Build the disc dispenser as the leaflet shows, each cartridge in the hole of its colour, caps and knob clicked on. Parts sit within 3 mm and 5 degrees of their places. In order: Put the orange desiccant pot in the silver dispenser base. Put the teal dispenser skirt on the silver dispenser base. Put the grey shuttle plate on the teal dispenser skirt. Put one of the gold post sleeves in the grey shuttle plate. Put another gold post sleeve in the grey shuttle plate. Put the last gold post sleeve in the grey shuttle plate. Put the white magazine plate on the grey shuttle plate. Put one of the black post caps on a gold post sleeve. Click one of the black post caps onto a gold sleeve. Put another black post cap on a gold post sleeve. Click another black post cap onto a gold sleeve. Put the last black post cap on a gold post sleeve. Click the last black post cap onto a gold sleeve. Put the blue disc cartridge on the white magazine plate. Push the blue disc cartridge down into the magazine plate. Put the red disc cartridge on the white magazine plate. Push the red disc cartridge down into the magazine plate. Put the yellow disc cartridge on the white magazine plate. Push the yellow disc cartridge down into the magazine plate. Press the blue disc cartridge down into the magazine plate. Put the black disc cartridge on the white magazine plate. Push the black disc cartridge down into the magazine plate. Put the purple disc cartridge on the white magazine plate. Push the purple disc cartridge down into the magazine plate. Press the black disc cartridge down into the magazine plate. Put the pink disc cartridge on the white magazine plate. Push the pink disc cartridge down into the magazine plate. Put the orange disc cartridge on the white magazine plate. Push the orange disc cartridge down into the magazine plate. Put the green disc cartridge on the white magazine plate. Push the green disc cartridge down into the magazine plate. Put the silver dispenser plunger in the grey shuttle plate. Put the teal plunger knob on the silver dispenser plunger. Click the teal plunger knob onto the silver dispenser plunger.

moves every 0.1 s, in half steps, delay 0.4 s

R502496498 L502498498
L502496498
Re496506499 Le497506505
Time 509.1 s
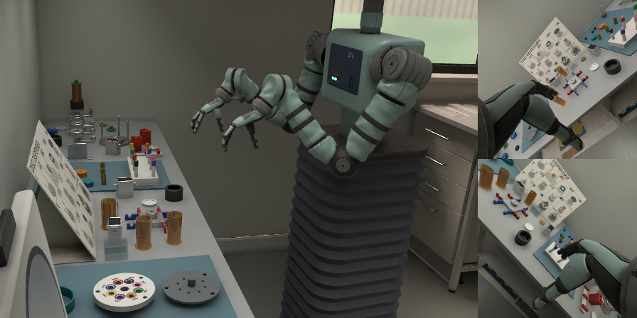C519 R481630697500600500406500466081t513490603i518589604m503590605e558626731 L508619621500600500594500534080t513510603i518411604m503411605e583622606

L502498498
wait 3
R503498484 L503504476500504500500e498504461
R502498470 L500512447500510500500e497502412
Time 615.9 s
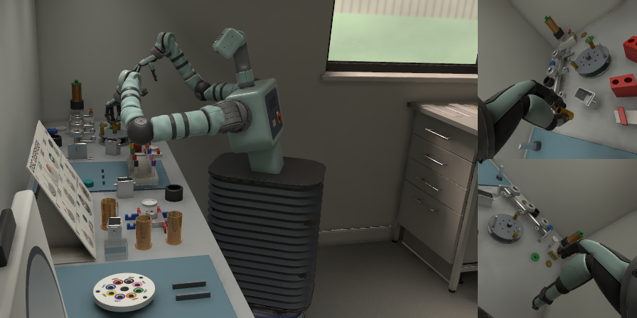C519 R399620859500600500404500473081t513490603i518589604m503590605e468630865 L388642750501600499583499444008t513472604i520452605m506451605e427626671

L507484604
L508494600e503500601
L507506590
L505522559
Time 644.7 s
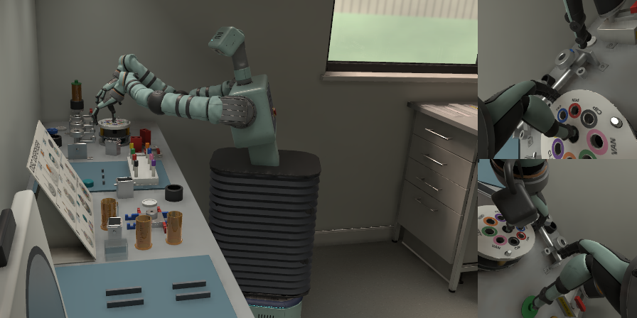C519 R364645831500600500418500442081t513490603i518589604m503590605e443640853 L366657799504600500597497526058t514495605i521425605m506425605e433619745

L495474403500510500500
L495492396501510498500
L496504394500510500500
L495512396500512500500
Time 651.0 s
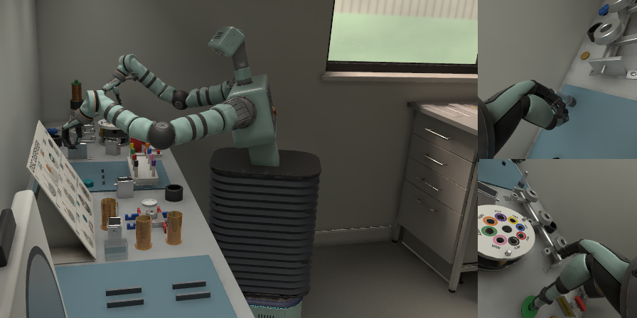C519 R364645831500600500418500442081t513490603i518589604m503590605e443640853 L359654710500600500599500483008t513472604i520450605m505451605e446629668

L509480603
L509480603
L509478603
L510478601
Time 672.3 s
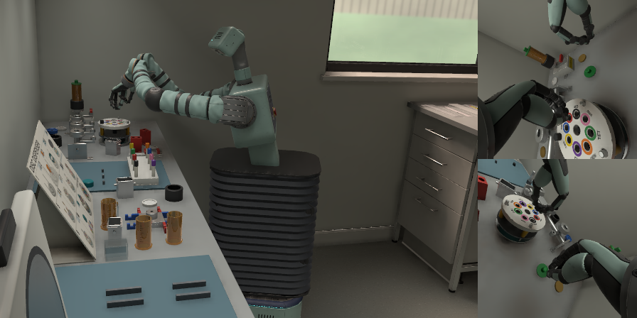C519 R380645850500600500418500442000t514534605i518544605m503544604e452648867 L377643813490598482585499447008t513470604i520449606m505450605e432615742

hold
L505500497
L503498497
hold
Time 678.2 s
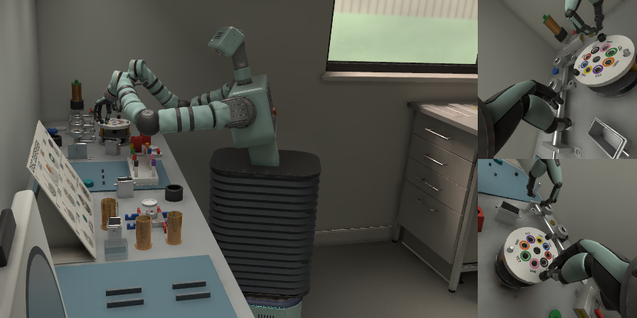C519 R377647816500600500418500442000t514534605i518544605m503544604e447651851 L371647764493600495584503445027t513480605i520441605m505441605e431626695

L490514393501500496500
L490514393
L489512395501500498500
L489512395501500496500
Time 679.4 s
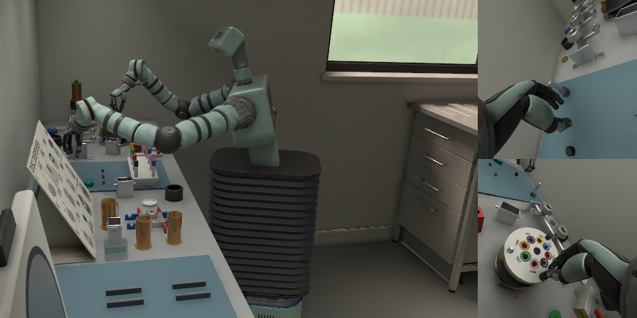C519 R377647816500600500418500442000t514534605i518544605m503544604e447651851 L363658692499600500582501443027t513480605i520441605m505441605e451630662

L502524501
hold
L503496503
hold
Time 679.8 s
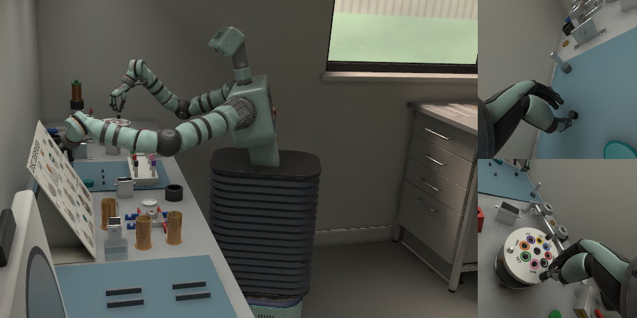C519 R377647816500600500418500442000t514534605i518544605m503544604e447651851 L361668677500600500582500443027t513480605i520441605m505441605e451632663

hold
hold
R503498503 L503494505
R503498505 L502494507
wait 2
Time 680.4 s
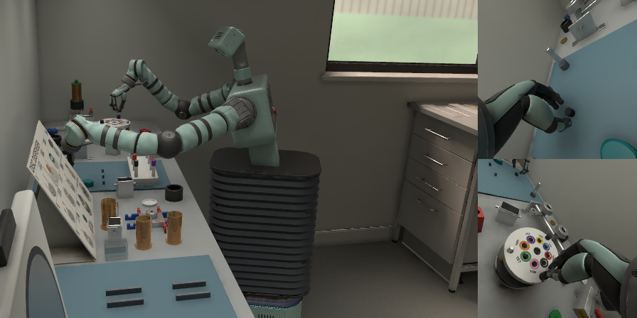C519 R377647816500600500418500442000t514534605i518544605m503544604e447651851 L361670677500600500582500443027t513480605i520441605m505441605e451634663

hold
hold
L503496503
hold
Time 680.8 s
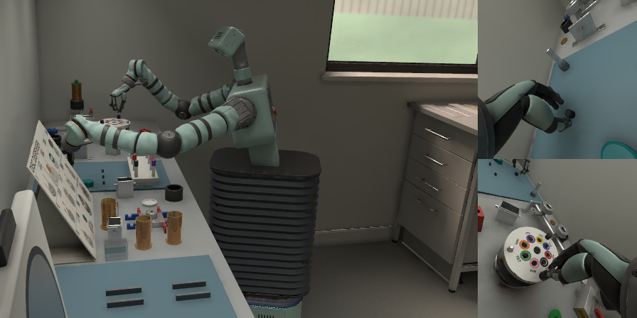C519 R377647816500600500418500442000t514534605i518544605m503544604e447651851 L361670677500600500582500443027t513480605i520441605m505441605e451634663

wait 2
R504508501 L503506503
R504518501 L505518504
R504520501 L503522503
R502518501 L503518503
R501518502 L503508503
R501524502t501503498 L501502502
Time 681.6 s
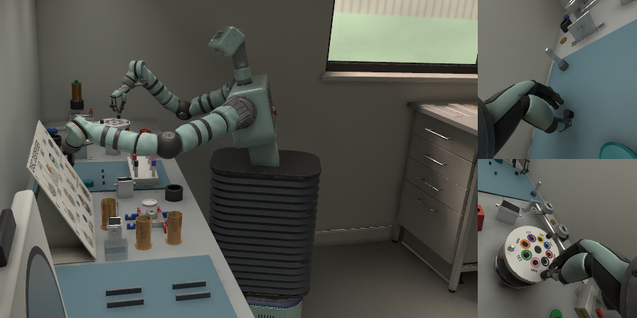C519 R377649816500600500418500442000t514534605i518544605m503544604e447651851 L361672678500600500582500443027t513480605i520441605m505441605e451635663

R499524504t501504498i499498499m501501502
Rt502505498i499496498
Rt502506498i499495497m501502503
R499520504t502507498i499493497m501504504
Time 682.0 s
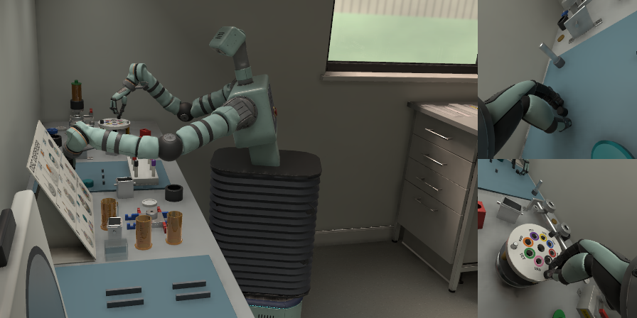C519 R378651816499600500418499442000t513533604i518545605m503543603e448653851 L362675678500600500582500443027t513480605i520441605m505441605e452637663

R499510504
R499496504
R501484504t500502500i501498499m499503501
R503474503t500503500i501498500m497504500
R504476501t500501500i501500500
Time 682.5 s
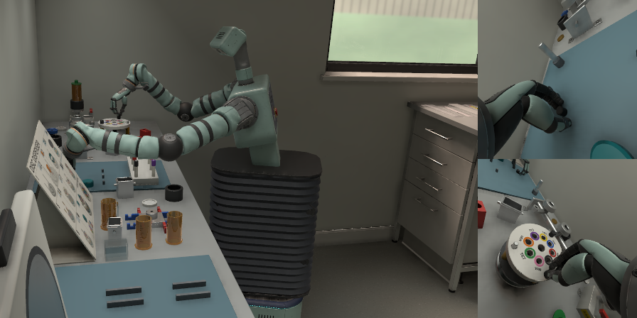C519 R378651816499600500418499442000t513533604i517545604m504542603e448653851 L362675678500600500582500443027t513480605i520441605m505441605e451637664

R506486500t500501500m500500499
Rm501499500
Rm501498500
hold
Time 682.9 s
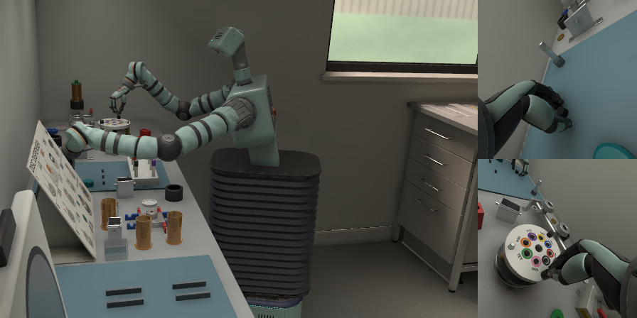C519 R377649816500600500418500442000t514534604i518544604m503545604e447651851 L361676678501600500582499443028t513481605i520441605m505441605e452637663

hold
Lt500494500i500505500m500505500
hold
L502496501t500494500i500505500m500505500
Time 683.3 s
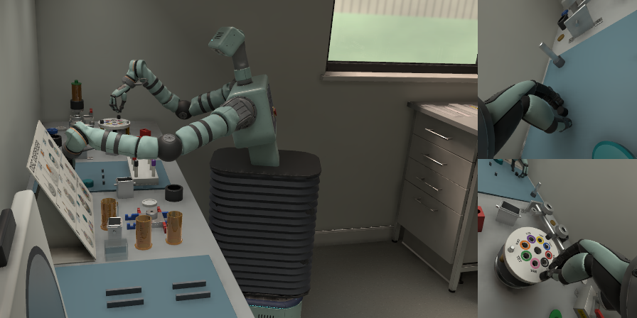C519 R377648816500600500418500442000t514534604i518544604m503545604e447651851 L361675678500600500582500443027t513481605i520441605m505441605e452637663

Lt500495500i500505500m500505500
Lt500495500i500505500m500505500
Lt500495500i500505500m500505500
Lt500497499i500501500m501500500
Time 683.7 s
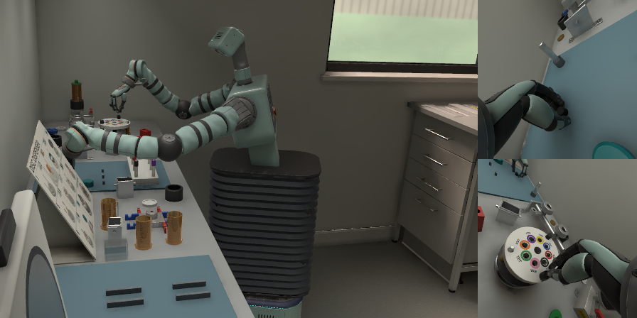C519 R377648816500600500418500442000t514534604i518544604m503544604e447651851 L361675678500600500582500443019t513476605i520445605m505445605e452637663

Lt500493498i499502499m500501499
Lt501489496i499505498m500503498
Lt501488496m500505498
R511496512 L505482504i499508498m500506498
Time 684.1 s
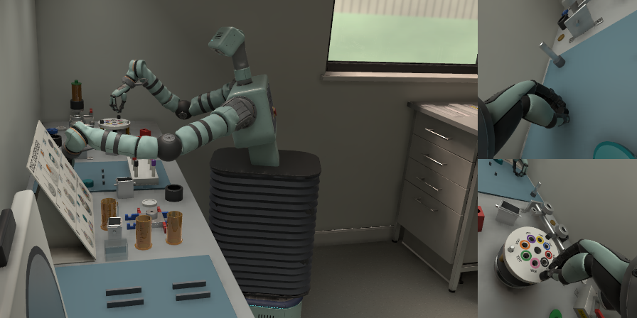C519 R377648816500600500418500442000t514534604i518544604m503544604e447651851 L361675678500600500582500443010t513473605i520449606m505450605e452637663

R526492531e509510517 L504458507
R545488551e519514535 L507438525
R562486566e529514557 L514428550
R561486568e530508561 L520430573
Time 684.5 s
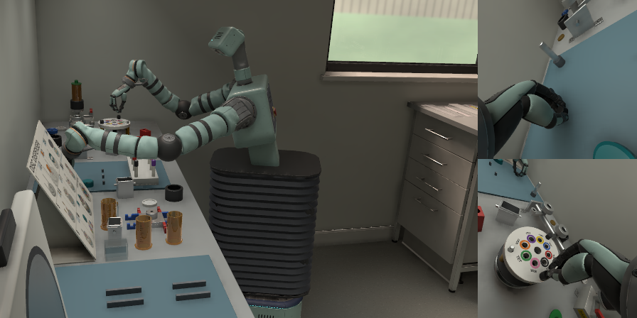C519 R377648816500600500418500442000t514534604i518544604m503544604e447651851 L361675678500600500582500443008t513470604i521448605m505450605e452637664

R548488556e527504550 L524444588
R532492534501498498500e516498530 L525460597
L525472599
L524478601
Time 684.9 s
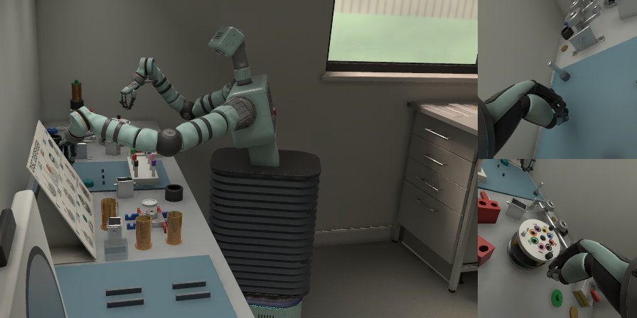C519 R388646828499600500418499442000t514534604i518544604m503544604e452654860 L363662685500600499582500443008t513470604i521449606m505450605e452632662

R502496501 L526480604
L528480604
L528480604
L526480604
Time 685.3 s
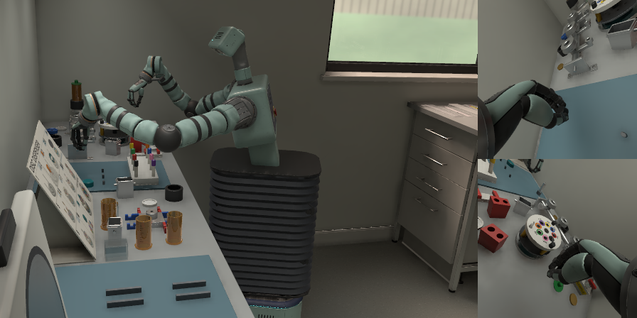C519 R393645834500600500419500442000t514534604i518544604m503544604e456654868 L368654707500600499583499444008t513470604i521449606m505450605e451629662

L526480604
L526482604t502489496i498507497
L526482604
L526480602
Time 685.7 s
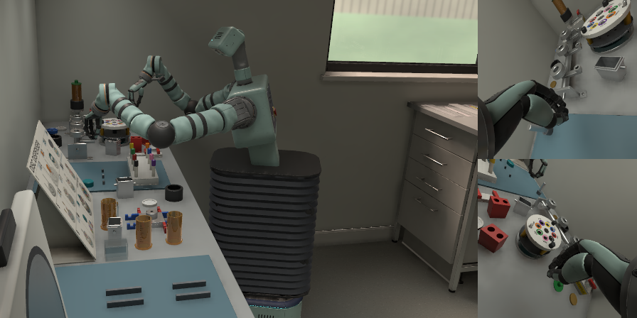C519 R393645834500600500419500442000t514534604i518544604m503544604e456654868 L373651730500600499583499444008t513470604i521449606m505450605e445628668

L528480602
L526480602
L526480602e472496579
L526480604
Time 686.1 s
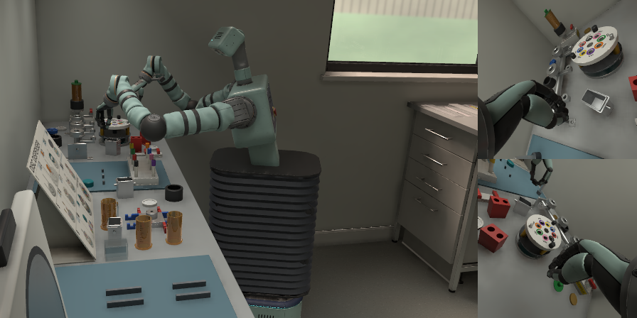C519 R393645834500600500419500442000t514534604i518544604m503544604e456654868 L379647753500600499582499443008t513470604i520449605m505451605e437625679

L526482604
L527488598
L525500591
L519514570
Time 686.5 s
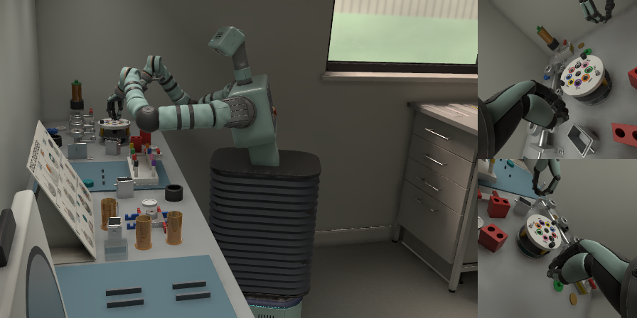C519 R393645834500600500419500442000t514534604i518544604m503544604e456654868 L384643776501600499582499443008t513470604i520449605m505451605e430623695

L512526537
L505528510
L502520499
L503510497
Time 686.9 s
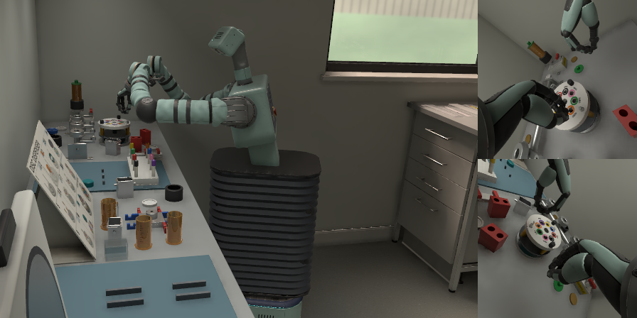C519 R393645834500600500419500442000t514534604i518544604m503544604e456654868 L389643798501600499582499443008t513470604i520449605m505451605e427619714

L502504499
L502500499502500501500
hold
hold
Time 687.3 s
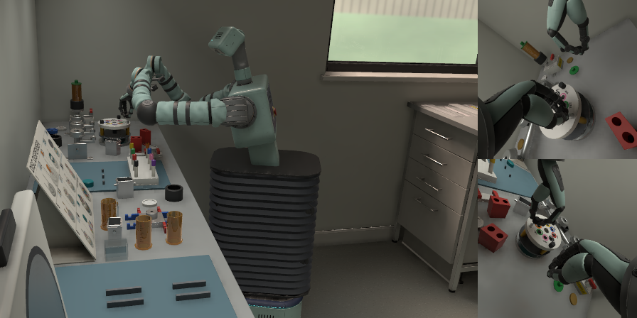C519 R393645834500600500419500442000t514534604i518544604m503544604e456654868 L390649801500600499582499443008t513470604i520449605m505451605e427622718

hold
hold
L503498497
R503496497 L502498492
hold
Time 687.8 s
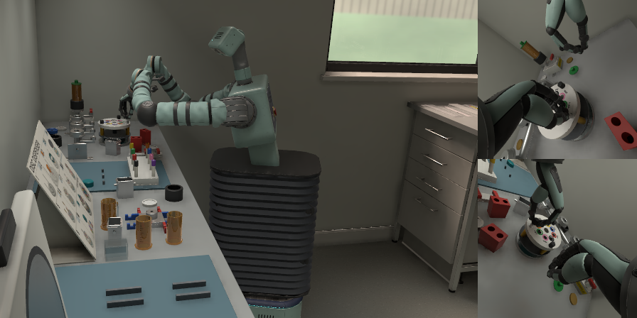C519 R393645834500600500419500442000t514534604i518544604m503544604e456654868 L390649801500600500582500443008t513470604i520449605m505451605e427623717

hold
hold
hold
hold
hold
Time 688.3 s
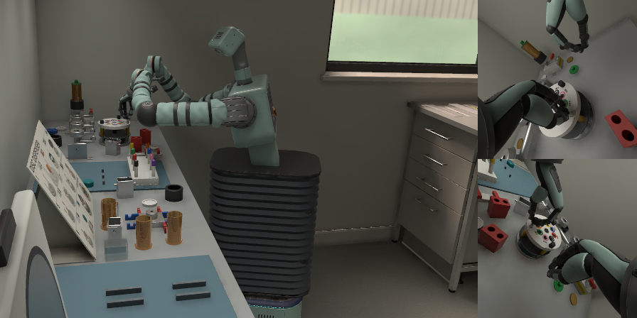C519 R393645834500600500419500442000t514534604i518544604m503544604e456654868 L390650800500600500582500443008t513470604i520449605m505451605e427624716

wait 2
L502498499501500502500
L505498497503500503500
L503500497503500503500
L503504497
L503508497501500502500
L502510499
L502512499
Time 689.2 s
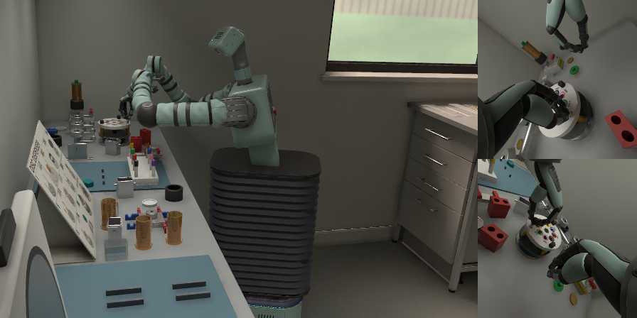C519 R393645834500600500419500442000t514534604i518544604m503544604e456654868 L390650800499600502582502443008t513470604i520449605m505451605e428624716

L502512499
hold
hold
hold
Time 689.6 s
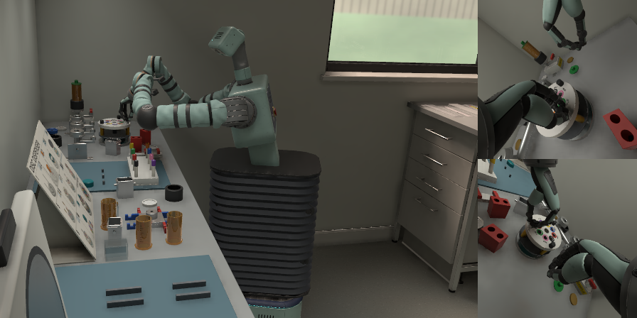C519 R393645834500600500419500442000t514534604i518544604m503544604e456654868 L390652800497600503582504443008t514470604i520449605m505451605e428626715

Lt500495499i499504499m500502499
Lt499500500i500501500m500501500
Lt500501500i500499500m500499500
L503498497t500501500i500498500m500498500
Lt500502500i500498500m500497500
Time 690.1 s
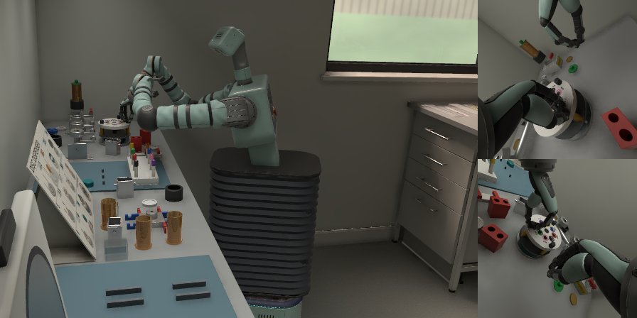C519 R393645834500600500419500442000t514534604i518544604m503544604e456654868 L390654800497600502582504443008t514471604i520449605m505451605e428627715

Lt500502500i500497500m500497500
Lt500506500i500493500m500493500
R502496494 L502494499t500506500i500495500
R500496473 L502474499t499505500
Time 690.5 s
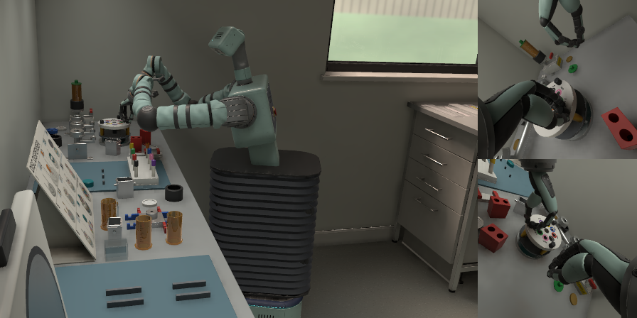C519 R393645834500600500419500442000t514534604i518544604m503544604e456654868 L390654800497600502582504443011t514473605i520447605m505450605e428627715

R498494445 L504454493m500498500
R495492417e474498453 L513442469500502500500
R495494398e469500437 L525442443500506500500
R495494390e470498433 L537458419500508500500
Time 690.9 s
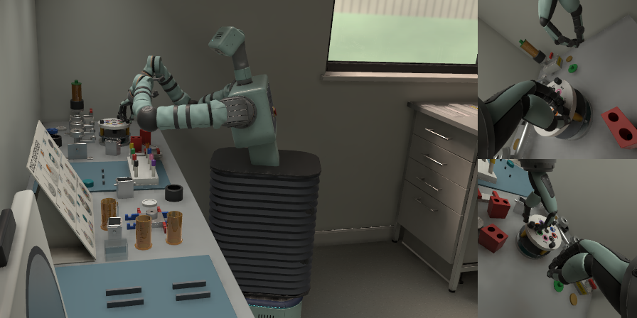C519 R393645834500600500419500442000t514534604i518544604m503544604e456654868 L390654800497600502582503443022t513477605i520442606m505444605e428627715

R495496396e476496434 L543476404499508498500
R498510429e490508449 L546490401499508498500
R501522461 L548498402499510498500
R503516484 L548500402497510497500
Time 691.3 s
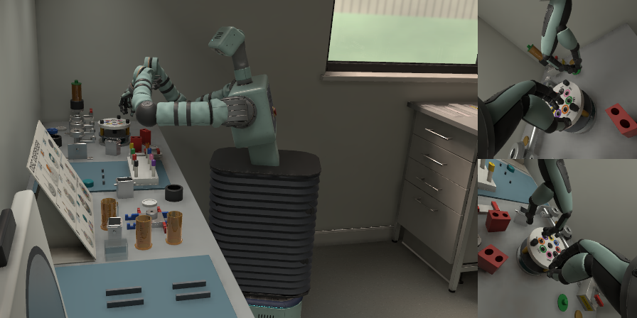C519 R391644817500600500419500442000t514534604i518544604m503544604e451653859 L393643794497600502581504442026t513480605i521441606m505442605e428621709

L546500401497508497500
L546500401499508498500
L546500401499510498500e571504408
L546502401497510497500
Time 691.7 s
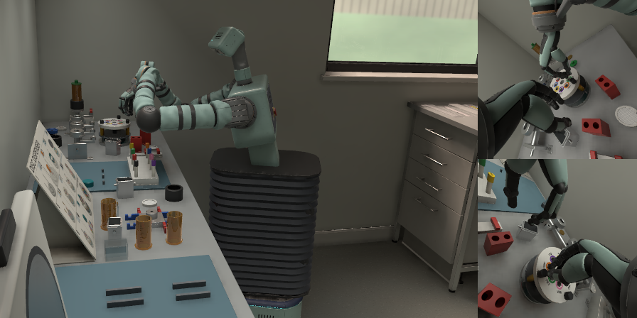C519 R390647801500600501419501442000t514534604i518544604m503544604e448654849 L402641772498600503577503436026t513480605i521441606m505442605e433621687

L546502401497510497500
L546502401499508498500
L545504405499508498500
L534508427498508499500e597464454
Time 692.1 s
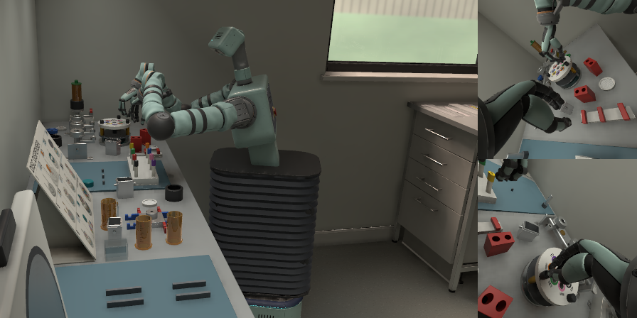C519 R390648800500600500419500442000t514534604i518544604m503544604e448655848 L412641750498600502572503431026t513480605i521441606m505442605e447621665

L525514449
L521518458499504498500
L518520461
L515528477498502499500
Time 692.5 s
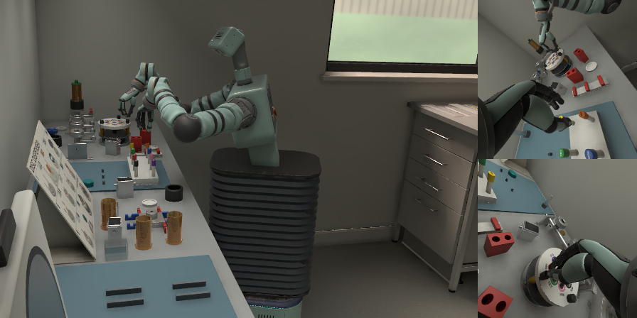C519 R390648800500600500419500442000t514534604i518544604m503544604e448655848 L422642729499600501568501426026t513480605i520441606m505442605e471614647

L511536491e505512497
L506524495
hold
L504498499
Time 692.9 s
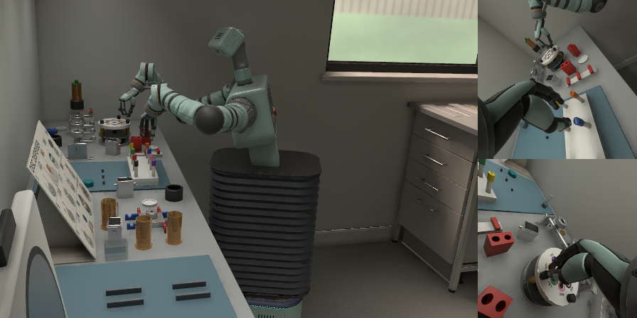C519 R390648800500600500419500442000t514534604i518544604m503544604e448655848 L426646719500600501565501424026t513480605i520441606m505442605e487605643

hold
hold
hold
hold
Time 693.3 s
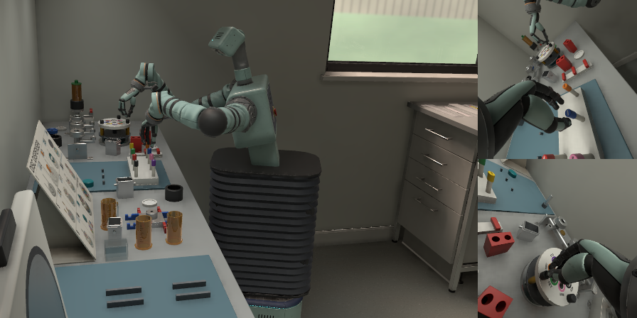C519 R390648800500600500419500442000t514534604i518544604m503544604e448655848 L426652717500600500565500424026t513480605i520441606m505442605e488607642

R503496505 L506498502
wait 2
R502498501
hold
R504502501 L504502499
R504512501 L504512499
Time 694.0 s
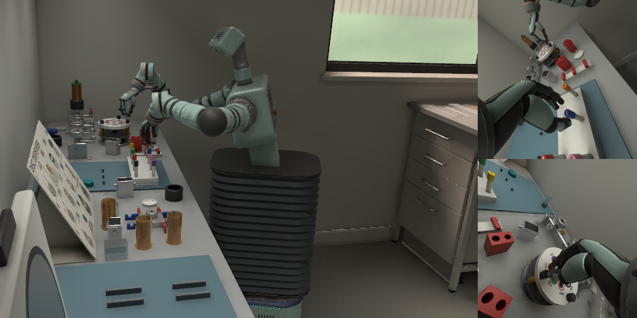C519 R390648800500600500419500442000t514534604i518544604m503544604e448655848 L427652717500600500565500424026t513480605i520441606m505442605e488607642

R504518501 L504518501
R504520501 L504520501
R502518501 L504514499
R501526502i499499500 L502506499
R501528502t501502499i499499501m501501500
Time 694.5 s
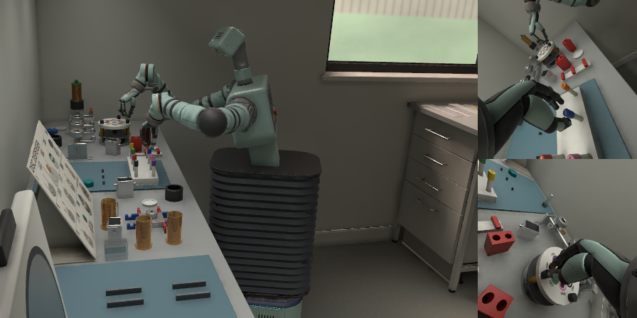C519 R390649800500600500419500442000t514534604i518544604m503544604e449656848 L427654717500600500565500424026t513480605i520441606m505442605e488608642

Rt501503499m501502501
Rt502504498i500500501m501503501
Rt503506498i501502502m500501501
R500520506t504508498i502504502m499501501 L499496504
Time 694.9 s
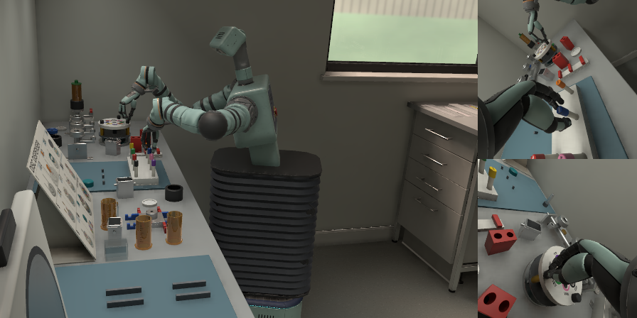C519 R391651800499600500419499442000t512534604i518544604m503543603e450657848 L427657717500600500565500424026t513480605i520441606m505442605e487610642

R500508506
R501496504t501501500i501507500m499499499
R501482502i501512501e493490496
R504476501i500507500
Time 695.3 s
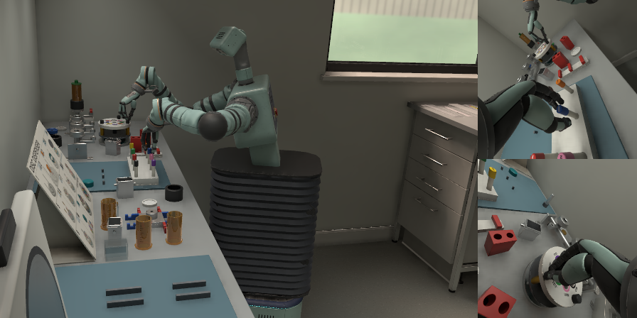C519 R390651800499600500419499442000t512533604i517542604m504544604e450658848 L427658717500600500565500424026t513480605i520441606m505442605e487611642

R506482500i499498499
R506490502i499493499m501500501
hold
hold
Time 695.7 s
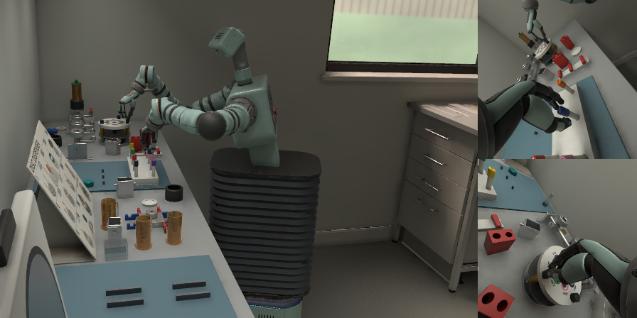C519 R390650800500600500419500442000t514535604i518548605m503544603e449656848 L426658717500600500565500424026t513480605i520441606m505442605e487610642

hold
Lt500496500i499504500m500502500
Lt500494500i499506500m500505500
Lt500494500i500506500
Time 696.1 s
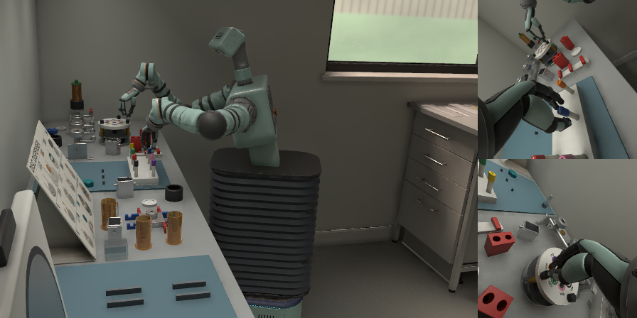C519 R390648800500600500419500442000t514534604i518545605m504544604e448655848 L427657717500600500565500424026t513480605i520441606m505442605e487610642

Lt500495500i500506500m500505500
Lt500495500i500506500m500505500
Lt500495500m500505500
Lt500499499i500502499m499500500
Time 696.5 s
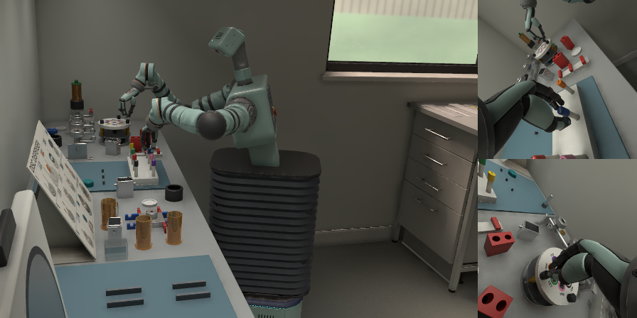C519 R390648800500600500419500442000t514534604i518545605m504544604e448655848 L427657717500600500565500424020t513477605i520444606m505444605e487610642

Lt500495498i499503498m500501499
Lt501491497i499505498m500502498
Lt501489496m500504498
R501496504 L504494499i499505499
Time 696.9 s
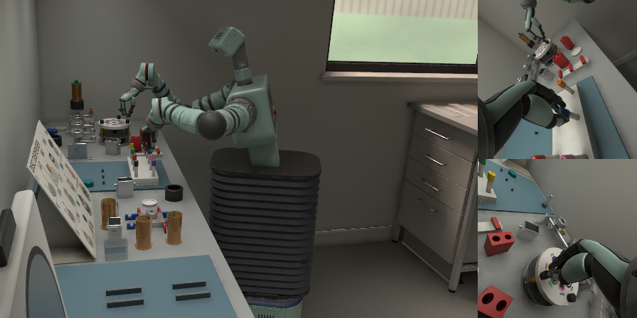C519 R390648800500600500419500442000t514534604i518545605m504544604e448655848 L427657717500600500565500424010t513472605i520450606m505449605e487610642

R492488519 L504476499i499506498
R483478537 L502454501
R471468556 L500436506
R463460568 L497426512500498500500e487472509
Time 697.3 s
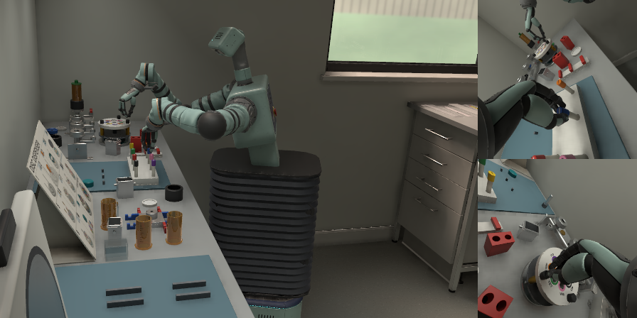C519 R390648800500600500419500442000t514534604i518545605m504544604e448655848 L427657717500600500565500424008t513471604i520450605m505450604e487610642

R469464562 L488434519500496500500e464504508
R475472549 L481450528500496500500e441536508
R477474543500502500500 L480456532500496500500e429544514
R476470545 L474454540500494500500
